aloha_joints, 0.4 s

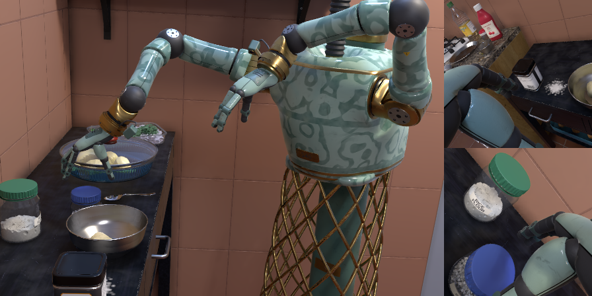R joints 121 53 34 94 65 56 -84, 465 -358 108, 0 0 -100, 71 -71 0, 81, tips 13 -10 103, 18 89 104, 3 90 105. L joints 143 12 73 116 89 63 -61, 363 -45 286, 11 -29 -95, -99 -11 -8, 81, tips 13 10 103, 18 -89 104, 3 -89 105. Torso joints 655. Camera 1154 561 559, -74 -59 -31, -63 77 6
[2.492, 0.213, 1.272, 2.026, 1.551, 1.100, -1.069, 1.00, 0.013, 0.010, 0.103, 0.018, -0.089, 0.104, 0.003, -0.089, 0.105, 2.117, 0.923, 0.593, 1.638, 1.136, 0.976, -1.473, 1.00, 0.013, -0.010, 0.103, 0.018, 0.089, 0.104, 0.003, 0.090, 0.105, 0.655]

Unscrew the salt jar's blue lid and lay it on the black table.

[2.220, 0.192, 1.120, 2.342, 0.750, 1.199, -0.135, 1.00, 0.013, 0.010, 0.103, 0.018, -0.089, 0.104, 0.003, -0.089, 0.105, 2.035, 0.902, 0.588, 1.610, 1.077, 0.925, -1.401, 1.00, 0.013, -0.010, 0.103, 0.018, 0.089, 0.104, 0.003, 0.090, 0.105, 0.656]
